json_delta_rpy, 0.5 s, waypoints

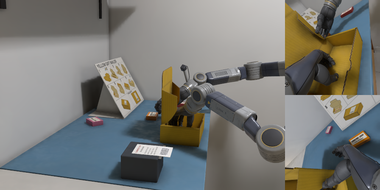R 683 -97 926, 10 97 -23, 88 -20 -42, 95, tips 13 -11 123, 21 99 125, 4 99 125, -13 100 121, -28 97 106. L 594 12 840, 9 -10 -99, -64 76 -14, 29, tips 15 -25 124, 21 -69 126, 4 -69 126, -12 -70 122, -27 -72 109. Base. Camera 465 1223 1253, 24 -95 -21, -97 -25 1

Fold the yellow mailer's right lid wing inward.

{"right": {"position": {"x": 46.0, "y": 17.3, "z": -3.0}, "rotation": {"roll": 0.0, "pitch": 0.1, "yaw": -2.0}, "grip": 0.83, "thumb": {"thumb_x": 3.1, "thumb_y": 5.6, "thumb_z": 1.8}, "index": {"index_x": 0.0, "index_y": 0.1, "index_z": 0.0}, "middle": {"middle_x": 0.0, "middle_y": -0.2, "middle_z": 0.1}, "ring": {"ring_x": 0.0, "ring_y": 0.2, "ring_z": 0.0}, "little": {"little_x": 0.0, "little_y": 0.1, "little_z": -0.1}}, "left": {"position": {"x": 0.2, "y": 0.1, "z": -21.6}, "rotation": {"roll": -0.3, "pitch": 0.0, "yaw": -0.1}, "grip": 0.37, "thumb": {"thumb_x": -2.9, "thumb_y": 5.9, "thumb_z": 2.2}, "index": {"index_x": 0.0, "index_y": -0.5, "index_z": -0.5}, "middle": {"middle_x": 0.0, "middle_y": 0.3, "middle_z": -0.4}, "little": {"little_x": 0.0, "little_y": -0.3, "little_z": 0.2}}, "base": {"forward": 0.0, "left": 0.2, "turn_left": 0.0}}
